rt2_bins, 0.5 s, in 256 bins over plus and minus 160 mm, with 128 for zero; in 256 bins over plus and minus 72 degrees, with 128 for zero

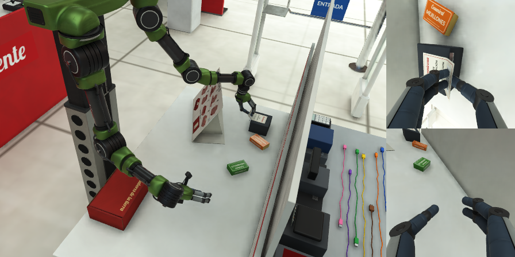R 551 -192 171, 60 60 -54, 80 -43 42, 44, tips 0 -31 145, 12 30 147, -12 29 147. L 573 559 94, 53 0 -85, -85 1 -53, 0, tips 0 5 144, 12 -11 147, -12 -11 146. Base. Camera 778 -1020 1261, -26 72 -65, 92 38 6

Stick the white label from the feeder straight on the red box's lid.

0 128 128 128 128 128 128 167 128 128 128 128 128 128 128 128 128 147 128 184 128 128 128 255 128 129 129 128 128 128 128 128 128 128 128 128
